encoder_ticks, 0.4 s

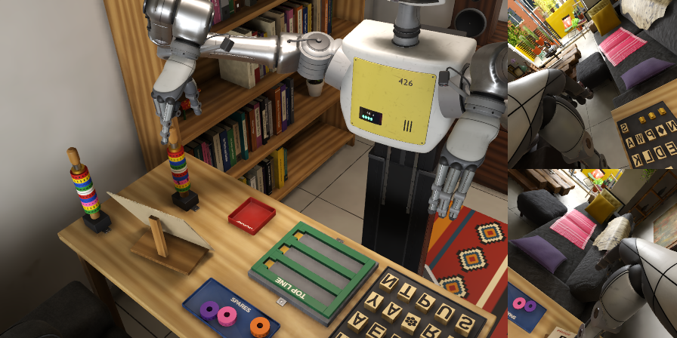R joints 77 76 -32 99 -100 99 -141, 593 -311 1357, -1 1 -100, 100 -2 -1, 74, tips 9 -10 133, 17 112 134, 7 47 80, -11 44 71. L joints 76 78 -28 118 -94 102 -125, 500 247 1339, 0 0 -100, -100 0 0, 104, tips 9 10 133, 25 -112 135, 6 -113 135, -11 -113 131. Torso joints 812. Base. Camera 1267 375 1990, -62 -46 -63, -55 83 -7
2926,2914,1689,3179,908,3174,442,74,9,-10,133,17,112,134,7,47,80,-11,44,71,2913,2940,1734,3394,975,3212,626,104,9,10,133,25,-112,135,6,-113,135,-11,-113,131,812,0,0,2048

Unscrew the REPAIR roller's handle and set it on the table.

2940,2948,1605,3165,955,3179,613,74,9,-10,133,17,112,134,6,47,80,-11,44,71,2912,2940,1733,3395,974,3211,626,104,9,10,133,25,-112,135,6,-113,135,-11,-113,131,813,0,0,2048
